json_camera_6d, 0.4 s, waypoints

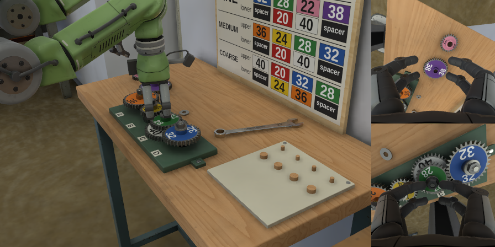R -63 -21 911, 7 88 47, 12 46 -88, 22, tips 18 -19 130, 18 19 130, -18 18 131, -18 -18 130. L -161 -214 1194, 7 88 47, 64 -40 65, 55, tips 18 35 135, 18 -36 135, -18 -35 135, -18 35 135. Base. Camera 466, -7 -88 -47
{"right": {"position": [-0.063, -0.021, 0.911], "rotation": [0.990, -0.117, 0.079, 0.124, 0.457, -0.881], "gripper": 0.022, "thumb": [0.018, -0.019, 0.130], "index": [0.018, 0.019, 0.130], "middle": [-0.018, 0.018, 0.131], "ring": [-0.018, -0.018, 0.130]}, "left": {"position": [-0.161, -0.214, 1.194], "rotation": [-0.762, -0.258, 0.594, 0.644, -0.398, 0.653], "gripper": 0.055, "thumb": [0.018, 0.035, 0.135], "index": [0.018, -0.036, 0.135], "middle": [-0.018, -0.035, 0.135], "ring": [-0.018, 0.035, 0.135]}, "base": [0.000, 0.000, 0.000]}

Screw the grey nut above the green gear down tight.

{"right": {"position": [-0.060, -0.017, 0.903], "rotation": [0.790, -0.331, 0.516, 0.609, 0.335, -0.719], "gripper": 0.022, "thumb": [0.018, -0.019, 0.130], "index": [0.018, 0.019, 0.131], "middle": [-0.018, 0.018, 0.131], "ring": [-0.018, -0.019, 0.130]}, "left": {"position": [-0.161, -0.214, 1.194], "rotation": [-0.762, -0.259, 0.594, 0.644, -0.398, 0.653], "gripper": 0.055, "thumb": [0.018, 0.035, 0.135], "index": [0.018, -0.036, 0.136], "middle": [-0.018, -0.035, 0.135], "ring": [-0.018, 0.035, 0.135]}, "base": [0.000, 0.000, 0.000]}
